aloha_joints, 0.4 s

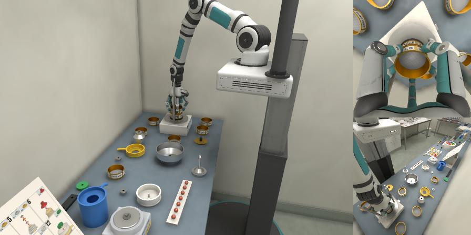R joints 26 60 101 0 20 -34, 507 -216 150, -1 0 -100, 99 15 -1, 74, tips 0 -45 146, 43 -14 146, 27 37 146, -26 36 146, -42 -14 146. Torso joints 918. Base. Camera -49 1170 749, 34 -85 -41, -93 -38 1
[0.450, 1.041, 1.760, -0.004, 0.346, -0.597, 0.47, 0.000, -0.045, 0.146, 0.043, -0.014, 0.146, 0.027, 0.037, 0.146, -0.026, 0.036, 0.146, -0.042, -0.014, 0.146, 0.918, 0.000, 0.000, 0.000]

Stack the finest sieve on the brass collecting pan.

[0.449, 1.054, 1.752, -0.004, 0.339, -0.596, 0.37, 0.000, -0.034, 0.144, 0.027, -0.010, 0.142, 0.017, 0.024, 0.142, -0.018, 0.024, 0.143, -0.027, -0.011, 0.142, 0.918, 0.000, 0.000, 0.000]
